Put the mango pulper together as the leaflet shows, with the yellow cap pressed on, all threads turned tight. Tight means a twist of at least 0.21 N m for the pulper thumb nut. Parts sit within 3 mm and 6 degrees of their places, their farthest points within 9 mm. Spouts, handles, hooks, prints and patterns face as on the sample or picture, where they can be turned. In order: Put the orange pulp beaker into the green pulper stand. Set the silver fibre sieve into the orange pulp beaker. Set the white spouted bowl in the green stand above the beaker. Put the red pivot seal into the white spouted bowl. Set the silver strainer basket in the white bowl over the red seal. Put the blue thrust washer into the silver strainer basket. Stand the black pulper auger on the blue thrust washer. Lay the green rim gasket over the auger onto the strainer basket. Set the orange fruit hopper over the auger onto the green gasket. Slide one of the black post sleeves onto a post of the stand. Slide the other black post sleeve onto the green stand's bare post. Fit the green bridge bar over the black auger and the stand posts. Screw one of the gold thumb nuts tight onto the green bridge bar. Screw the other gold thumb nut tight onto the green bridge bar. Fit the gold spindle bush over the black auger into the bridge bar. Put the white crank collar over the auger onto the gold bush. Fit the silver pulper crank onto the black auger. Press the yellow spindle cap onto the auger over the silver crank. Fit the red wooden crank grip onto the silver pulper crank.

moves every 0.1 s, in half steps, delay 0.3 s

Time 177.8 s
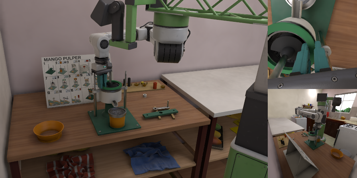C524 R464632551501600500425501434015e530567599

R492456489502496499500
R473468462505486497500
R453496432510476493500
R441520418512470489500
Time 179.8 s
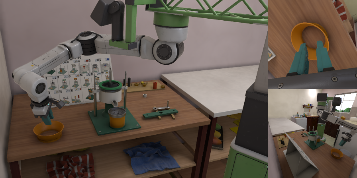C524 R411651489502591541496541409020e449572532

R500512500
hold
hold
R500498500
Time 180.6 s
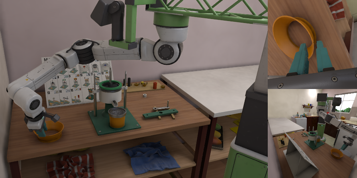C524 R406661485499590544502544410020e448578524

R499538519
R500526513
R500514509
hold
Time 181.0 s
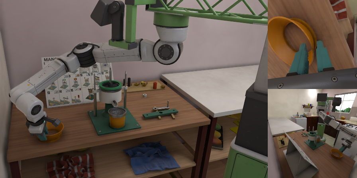C524 R405671489500590544502544410020e449583525

hold
R502498499500500500479
hold
hold
R500500500
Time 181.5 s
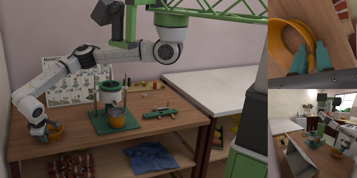C524 R405672490499590544501544410020e449584525

hold
hold
hold
hold
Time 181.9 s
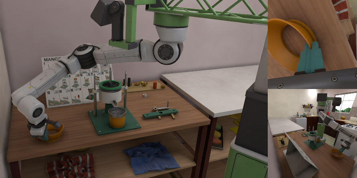C524 R406672490499590544501544410002e449584525

R500474500
R501446502e500472521
R503416505500504500500e501460527
R510402510500510500500e502450529
R517392518500518500500
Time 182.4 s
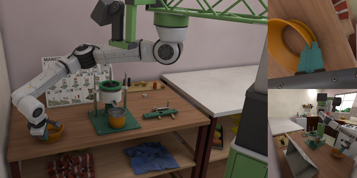C524 R406671490500590544502544410002e449583526

R524394528500526500500
R532398539502536499500
R539400547502546499500
R547410554501554497500e524422549
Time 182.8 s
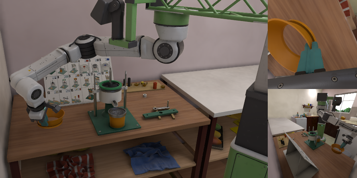C524 R407651493502590543495543410002e449572532

R554418562499562498500e534408555
R559424568500568500500e544410561
R563430571500572500500e554430571
R565436570501574497500
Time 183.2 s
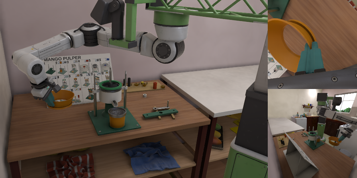C524 R417629503518590540464544418002e455554546

R563438571499574498500
R561438572499574498500
R562442573499574498500
R560448574501576497500
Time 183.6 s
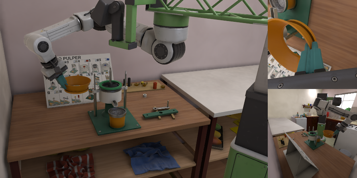C524 R428617516533590528431543442002e464544557

R560452579501576497500e600482573
R559458582499574498500
R559466584500574500500
R557474585500574500500
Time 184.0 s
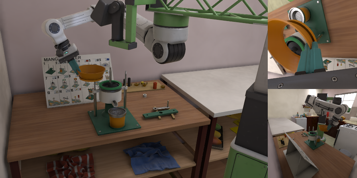C524 R441605531543590507411544485002e482538574

R555478586499574498500
R554482589499572498500
R552488588500570500500
R547508579500562500500e599498515
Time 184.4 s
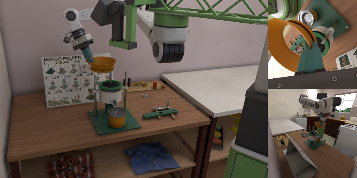C524 R453597549540590483416543533002e507535588

R538534566502552499500
R521562539501530497500
R508582514500512500500
R498592501
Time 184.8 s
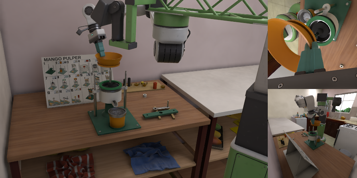C524 R464596567527590465443544569002e530534593

R500588500
R502574499
R502554499
R499530498
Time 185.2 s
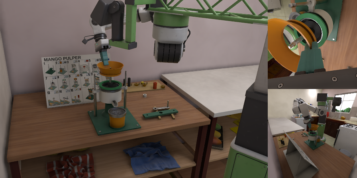C524 R466611572522590462454544577002e535542596

hold
R500500500
hold
hold
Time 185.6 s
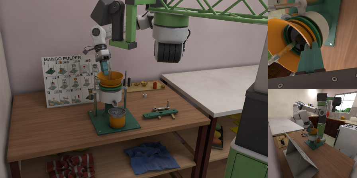C524 R467624572522590462454544577002e533549597

R502502499499500498500
R502508499
R502514499
R502516499
R500518500
R500518500
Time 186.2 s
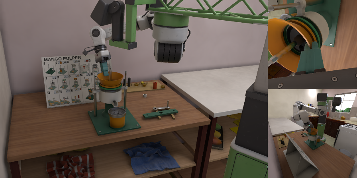C524 R467625571523590462454544577002e533550598

R502512499
R502506499500500500500
hold
hold
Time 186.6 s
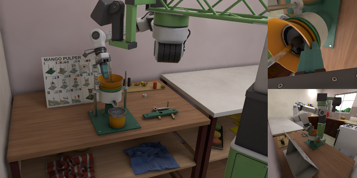C524 R467628572523589461454545577002e533552598

R502504499500500500532
hold
hold
hold
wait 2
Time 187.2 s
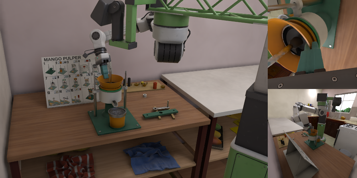C524 R467628572523589461454545577003e533552598

hold
hold
R499486498
R499464498e504472495
